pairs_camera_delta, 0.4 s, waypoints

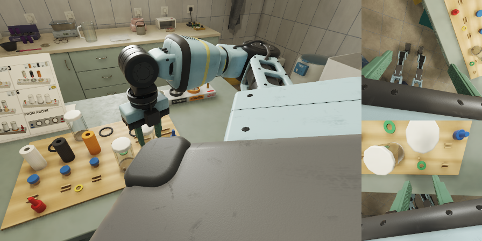R -86 48 502, 1 77 64, 81 -38 45, 42. L -299 103 164, 0 77 64, 34 -60 72, 110. Base. Head -70 40. Camera 501, 0 -77 -64

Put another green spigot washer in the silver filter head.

R: position x=+3 y=+97 z=+75 rotation rx=+0.5 ry=-0.3 rz=-0.3 | L: position x=+1 y=+0 z=+0 | base forward=+0 left=+0 turn_left=+0.0 | head pan=+0.1 tilt=+0.0
